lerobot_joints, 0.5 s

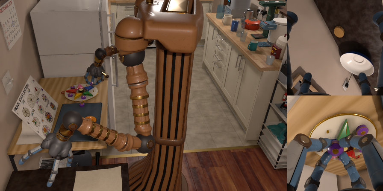R joints 88 58 -118 129 31 -82 30, 520 -335 105, 33 -7 -94, 89 35 29, 31, tips 0 -24 177, 26 0 177, 0 26 177, -25 0 178. L joints -50 -23 101 132 41 -101 8, 413 626 246, 52 12 -85, -69 -53 -50, 195, tips 0 110 179, 110 0 179, 0 -110 179, -110 0 179. Torso joints 543. Base. Camera -168 1426 1192, 13 -83 -55, -99 -16 0
{"right_j1.pos": 87.6, "right_j2.pos": 57.7, "right_j3.pos": -117.8, "right_j4.pos": 129.2, "right_j5.pos": 31.1, "right_j6.pos": -82.3, "right_j7.pos": 29.9, "right_grip.pos": 16, "right_thumb_x.pos": 0.0, "right_thumb_y.pos": -24.4, "right_thumb_z.pos": 177.5, "right_index_x.pos": 25.6, "right_index_y.pos": -0.2, "right_index_z.pos": 177.4, "right_middle_x.pos": 0.4, "right_middle_y.pos": 26.2, "right_middle_z.pos": 177.5, "right_ring_x.pos": -25.1, "right_ring_y.pos": -0.3, "right_ring_z.pos": 177.8, "left_j1.pos": -49.6, "left_j2.pos": -23.3, "left_j3.pos": 101.2, "left_j4.pos": 132.2, "left_j5.pos": 40.5, "left_j6.pos": -101.1, "left_j7.pos": 8.2, "left_grip.pos": 100, "left_thumb_x.pos": 0.0, "left_thumb_y.pos": 109.8, "left_thumb_z.pos": 178.8, "left_index_x.pos": 109.8, "left_index_y.pos": 0.0, "left_index_z.pos": 178.8, "left_middle_x.pos": 0.0, "left_middle_y.pos": -109.8, "left_middle_z.pos": 178.8, "left_ring_x.pos": -109.8, "left_ring_y.pos": 0.0, "left_ring_z.pos": 178.8, "t1.pos": 543.3, "forward.pos": 0.0, "left.pos": 0.0, "turn_left.pos": 0.0}

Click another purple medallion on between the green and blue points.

{"right_j1.pos": 79.4, "right_j2.pos": 56.0, "right_j3.pos": -106.7, "right_j4.pos": 112.8, "right_j5.pos": 52.6, "right_j6.pos": -89.7, "right_j7.pos": 26.3, "right_grip.pos": 8, "right_thumb_x.pos": 0.0, "right_thumb_y.pos": -5.0, "right_thumb_z.pos": 166.7, "right_index_x.pos": -3.2, "right_index_y.pos": 0.5, "right_index_z.pos": 159.5, "right_middle_x.pos": -1.0, "right_middle_y.pos": -3.7, "right_middle_z.pos": 159.5, "right_ring_x.pos": 4.0, "right_ring_y.pos": -0.9, "right_ring_z.pos": 159.7, "left_j1.pos": -49.3, "left_j2.pos": -23.3, "left_j3.pos": 101.1, "left_j4.pos": 132.3, "left_j5.pos": 40.7, "left_j6.pos": -101.1, "left_j7.pos": 8.1, "left_grip.pos": 100, "left_thumb_x.pos": 0.0, "left_thumb_y.pos": 109.8, "left_thumb_z.pos": 178.8, "left_index_x.pos": 109.9, "left_index_y.pos": 0.0, "left_index_z.pos": 178.8, "left_middle_x.pos": 0.0, "left_middle_y.pos": -109.9, "left_middle_z.pos": 178.8, "left_ring_x.pos": -109.9, "left_ring_y.pos": 0.0, "left_ring_z.pos": 178.8, "t1.pos": 543.5, "forward.pos": 0.0, "left.pos": 0.0, "turn_left.pos": 0.0}
